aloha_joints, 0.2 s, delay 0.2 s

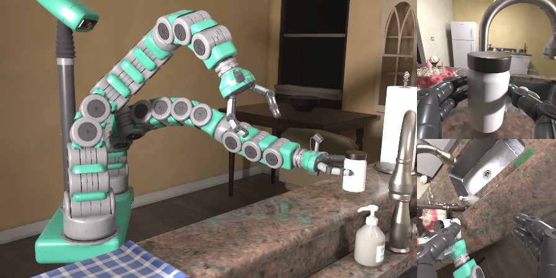R joints 75 -5 -23 19 69 28 115, 530 -479 234, 50 -28 -82, -87 -17 -47, 80, tips 0 -49 145, 12 48 146, -12 48 146. L joints -64 18 21 13 138 7 -74, 819 -398 84, 74 -68 -4, -68 -74 0, 52, tips 0 36 145, 12 -33 146, -12 -33 146. Camera 305 -1628 430, 8 98 -20, 100 -8 2
[-1.115, 0.322, 0.367, 0.221, 2.415, 0.116, -1.290, 0.41, 0.000, 0.036, 0.145, 0.012, -0.033, 0.146, -0.012, -0.033, 0.146, 1.312, -0.085, -0.408, 0.327, 1.213, 0.493, 1.999, 0.63, 0.000, -0.049, 0.145, 0.012, 0.048, 0.146, -0.012, 0.048, 0.146]

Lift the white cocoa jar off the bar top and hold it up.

[-1.308, 0.237, 0.523, 0.269, 2.387, 0.134, -1.636, 0.29, 0.000, 0.004, 0.134, 0.012, -0.007, 0.138, -0.012, -0.005, 0.138, 1.325, -0.078, -0.414, 0.312, 1.211, 0.505, 2.044, 0.63, 0.000, -0.049, 0.145, 0.012, 0.048, 0.146, -0.012, 0.048, 0.146]
